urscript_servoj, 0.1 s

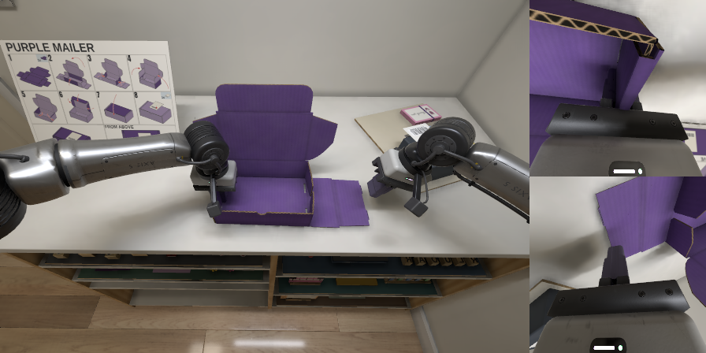R joints 82 53 -81 97 -81 76 -136, 560 -251 69, 7 36 -93, 2 93 36, 0. L joints 98 27 -110 89 -82 73 -122, 571 119 19, 1 -2 -100, 3 100 -2, 9. Torso joints 361. Base. Head 1 52. Camera 235 1 523, 61 1 -79, 2 -100 0
servoj([1.4382, 0.9210, -1.4094, 1.6870, -1.4203, 1.3296, -2.3718]) # right
rq_move(255) # right
servoj([1.7109, 0.4700, -1.9172, 1.5571, -1.4349, 1.2759, -2.1208]) # left
rq_move(230) # left
set_torso([0.361])
set_base([0.000, 0.000, 0.0000])
set_head([0.0155, 0.9087])

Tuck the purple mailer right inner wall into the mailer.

servoj([1.3446, 0.9679, -1.3815, 1.6238, -1.3278, 1.2732, -2.5183]) # right
servoj([1.6889, 0.5007, -1.8905, 1.5588, -1.4135, 1.2385, -2.1532]) # left
rq_move(255) # left
set_head([0.0175, 0.9073])
